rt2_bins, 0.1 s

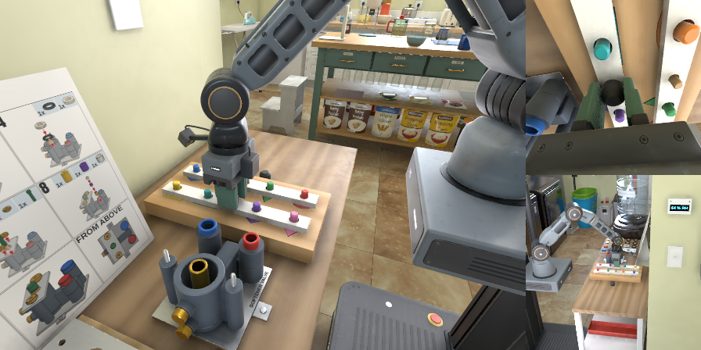R 502 203 65, 0 -1 -100, -1 -100 1, 27. Base. Camera 302 573 380, 30 -79 -54, -93 -36 2

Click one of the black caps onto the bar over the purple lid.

0 128 128 128 128 128 128 142 128 128 128
